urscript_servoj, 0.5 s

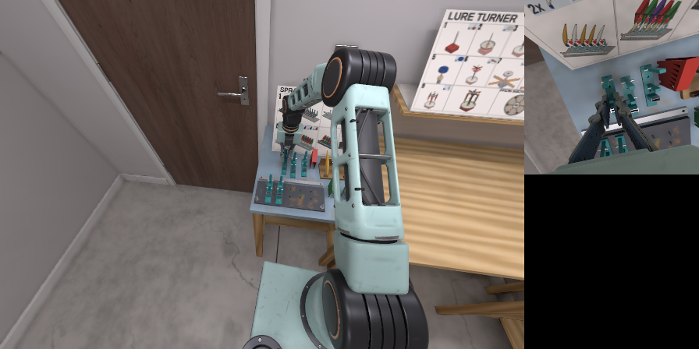R joints -9 56 10 81 -12 44 20, 592 155 52, 0 0 -100, 5 -100 0, 9. Torso joints 435. Base. Camera -8 149 741, 57 11 -81, 19 -98 0
servoj([-0.1544, 0.9846, 0.1774, 1.4057, -0.2091, 0.7706, 0.3527])
rq_move(239)
set_torso([0.435])
set_base([0.000, 0.000, 0.0000])

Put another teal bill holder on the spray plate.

servoj([-0.1515, 0.9496, 0.1815, 1.4146, -0.2036, 0.7965, 0.3496])
rq_move(255)
